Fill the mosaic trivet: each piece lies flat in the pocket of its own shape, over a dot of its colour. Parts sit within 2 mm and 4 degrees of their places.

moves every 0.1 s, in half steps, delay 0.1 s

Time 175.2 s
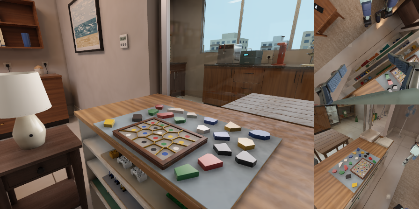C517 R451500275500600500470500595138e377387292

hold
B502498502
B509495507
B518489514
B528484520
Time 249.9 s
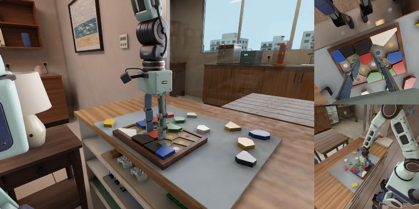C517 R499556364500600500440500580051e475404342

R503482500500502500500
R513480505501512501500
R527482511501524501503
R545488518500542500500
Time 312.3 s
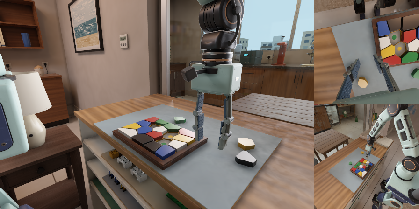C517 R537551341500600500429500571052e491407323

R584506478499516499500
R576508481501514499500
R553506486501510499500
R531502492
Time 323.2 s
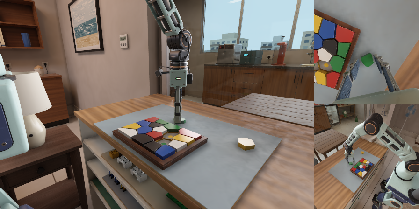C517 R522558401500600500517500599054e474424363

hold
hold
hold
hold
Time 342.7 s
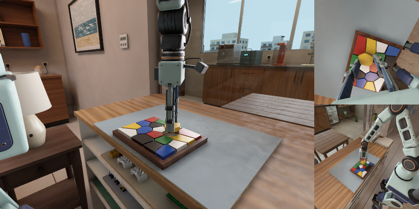C517 R512550365500600502477502403048e490405322

R499506499500498500500
R501502499
hold
hold
hold
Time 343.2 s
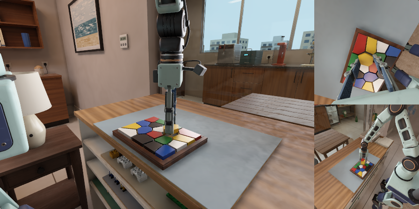C517 R511551365499600502479501402048e491406323

hold
R500504500500494500500
R500508500500490500500
R500510500500492500500
R500512500
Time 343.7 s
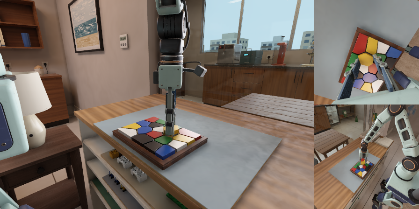C517 R511553365499600502484501401048e492407323

R500512500
R500508500500500500510
R500504500500500500508
hold
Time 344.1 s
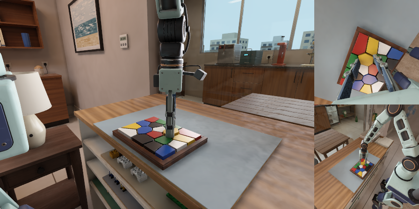C517 R511555365499600502484501401053e493409324

hold
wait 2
R500488500
R499474499500500500540
R496456498500500500540
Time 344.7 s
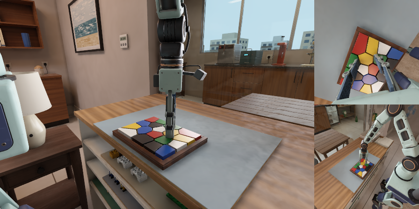C517 R511554365499600501484501401056e492408324

R492444497500500500540
R487436495500500500540
R483430494500500500540
R479430495500500500540
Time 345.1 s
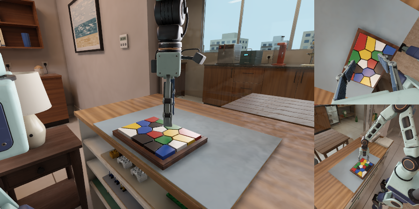C517 R509542365500600502484502401088e486401318

R475432494500500503536
R475432494
R473432492
R472440491500500500500
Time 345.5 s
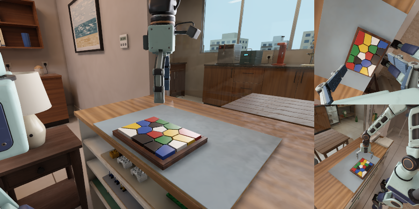C517 R504527363499600502484502401138e475392310

R475450494
R482466495
R492482497
R499494499
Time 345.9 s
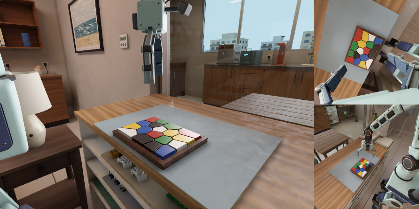C517 R499515362500600502484502401138e463386306

hold
hold
hold
hold
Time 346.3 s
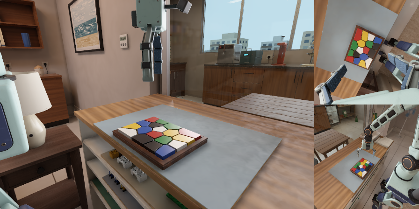C517 R499515362499600502484502401138e462386306

hold
hold
hold
hold
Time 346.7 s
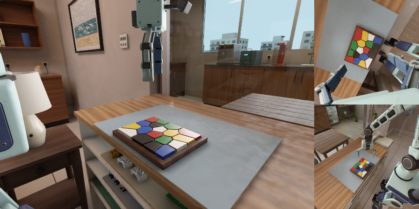C517 R499515362499600502484502401138e462386306

hold
hold
hold
hold
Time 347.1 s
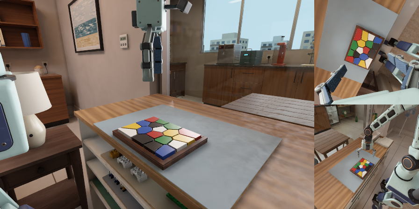C517 R499515362499600502484502401138e462386306

done
